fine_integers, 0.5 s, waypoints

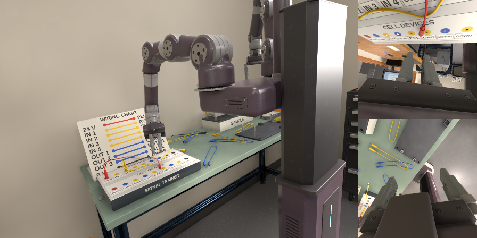R 301 -400 1182, 0 0 -100, -71 -71 0, 94. L 324 296 946, -66 34 -67, -45 -89 -1, 21. Base. Camera -383 631 1240, 81 -54 -22, -57 -81 -12
30143,-40038,118203,-29024,11980,-11,9400,32412,29580,94603,-26347,6165,11674,2056,0,0,0

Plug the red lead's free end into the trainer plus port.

30135,-40043,118196,-29017,11978,-3,9400,32004,29576,88583,-26630,6022,11486,2057,2,15,1
